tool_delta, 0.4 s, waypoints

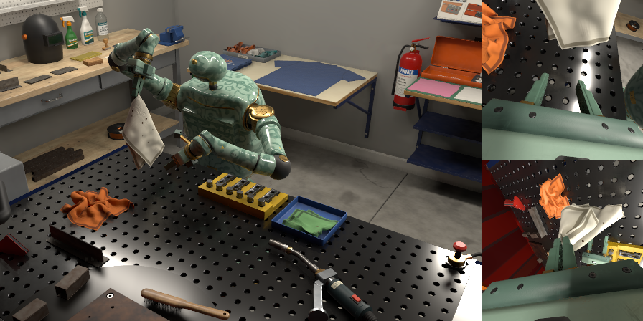R -389 664 1786, -19 84 -51, 48 53 70, 3. L -253 912 1696, -64 64 43, 56 0 83, 50. Base. Camera 1026, 0 47 88, 100 -1 0

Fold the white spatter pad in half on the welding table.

R500500500500500500503 L500500500 B500500500
